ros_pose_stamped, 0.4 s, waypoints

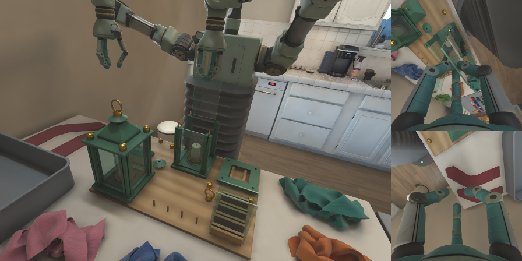R 370 -372 360, 0 0 -100, 55 -83 0, 34, tips 0 -25 146, 22 13 146, -22 13 146. L 311 1 362, 1 0 -100, -100 0 -1, 0, tips 0 8 146, 5 -4 146, -5 -5 145. Base. Camera 963 185 530, -83 -27 -50, -36 93 9
right_pose: {position: {x: 0.3704, y: -0.3717, z: 0.3603}, orientation: {x: 0.958, y: 0.288, z: -0.001, w: 0.000}}
right_gripper: {position: 0.0345}
right_thumb: {thumb_x: 0.0000, thumb_y: -0.0249, thumb_z: 0.1462}
right_index: {index_x: 0.0223, index_y: 0.0126, index_z: 0.1463}
right_middle: {middle_x: -0.0216, middle_y: 0.0129, middle_z: 0.1463}
left_pose: {position: {x: 0.3108, y: 0.0009, z: 0.3621}, orientation: {x: -0.708, y: 0.706, z: 0.000, w: 0.003}}
left_gripper: {position: 0.0000}
left_thumb: {thumb_x: 0.0000, thumb_y: 0.0085, thumb_z: 0.1462}
left_index: {index_x: 0.0052, index_y: -0.0045, index_z: 0.1457}
left_middle: {middle_x: -0.0054, middle_y: -0.0046, middle_z: 0.1450}
base: {forward: 0.0000, left: 0.0000, turn_left: 0.000}

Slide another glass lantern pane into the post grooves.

right_pose: {position: {x: 0.3698, y: -0.3713, z: 0.3605}, orientation: {x: 0.958, y: 0.288, z: -0.001, w: 0.001}}
right_gripper: {position: 0.0346}
right_index: {index_x: 0.0225, index_y: 0.0133, index_z: 0.1463}
right_middle: {middle_x: -0.0219, middle_y: 0.0130, middle_z: 0.1464}
left_pose: {position: {x: 0.3103, y: 0.0008, z: 0.3605}, orientation: {x: -0.708, y: 0.706, z: 0.000, w: 0.002}}
left_gripper: {position: 0.0217}
left_thumb: {thumb_x: 0.0000, thumb_y: -0.0135, thumb_z: 0.1322}
left_index: {index_x: -0.0187, index_y: 0.0107, index_z: 0.1248}
left_middle: {middle_x: 0.0185, middle_y: 0.0105, middle_z: 0.1251}
base: {forward: 0.0000, left: 0.0001, turn_left: 0.000}
